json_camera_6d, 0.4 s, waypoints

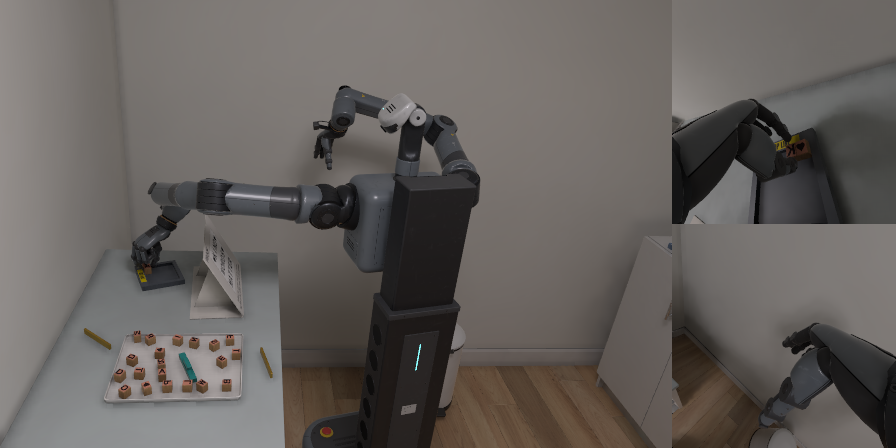R -41 -219 1947, -8 90 42, -32 -43 85, 96, tips 17 -13 122, 29 106 123, 6 107 125, -18 107 121. L -597 127 1783, -10 90 42, 73 -21 65, 14, tips 17 -25 123, 25 -66 125, 6 -45 63, -14 -43 56. Base. Camera 959, 8 -90 -42
{"right": {"position": [-0.041, -0.219, 1.947], "rotation": [-0.944, 0.065, -0.324, -0.320, -0.425, 0.846], "gripper": 0.096, "thumb": [0.017, -0.013, 0.122], "index": [0.029, 0.106, 0.123], "middle": [0.006, 0.107, 0.125], "ring": [-0.018, 0.107, 0.121]}, "left": {"position": [-0.597, 0.127, 1.783], "rotation": [-0.672, -0.372, 0.640, 0.733, -0.214, 0.646], "gripper": 0.014, "thumb": [0.017, -0.025, 0.123], "index": [0.025, -0.066, 0.125], "middle": [0.006, -0.045, 0.063], "ring": [-0.014, -0.043, 0.056]}, "base": [0.000, 0.000, 0.000]}

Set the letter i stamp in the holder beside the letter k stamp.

{"right": {"position": [-0.041, -0.219, 1.947], "rotation": [-0.944, 0.065, -0.325, -0.320, -0.426, 0.846], "gripper": 0.096, "thumb": [0.017, -0.013, 0.122], "index": [0.029, 0.106, 0.124], "middle": [0.006, 0.107, 0.125], "ring": [-0.018, 0.107, 0.121]}, "left": {"position": [-0.571, 0.110, 1.729], "rotation": [-0.855, -0.297, 0.425, 0.508, -0.314, 0.802], "gripper": 0.016, "thumb": [0.017, -0.024, 0.123], "index": [0.025, -0.068, 0.124], "middle": [0.006, -0.044, 0.074], "ring": [-0.013, -0.040, 0.065]}, "base": [0.000, 0.000, 0.000]}
